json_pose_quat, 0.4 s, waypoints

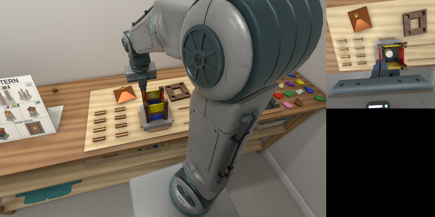R 461 79 244, 15 -1 -99, -6 -100 0, 3. Camera -4 129 682, 59 -18 -78, -29 -96 0
{"arm": {"position": [0.461, 0.079, 0.244], "rotation": [0.002, 0.997, -0.031, 0.076], "gripper": 0.003}}

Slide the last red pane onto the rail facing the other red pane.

{"arm": {"position": [0.460, 0.079, 0.237], "rotation": [0.003, 0.997, -0.036, 0.062], "gripper": 0.000}}
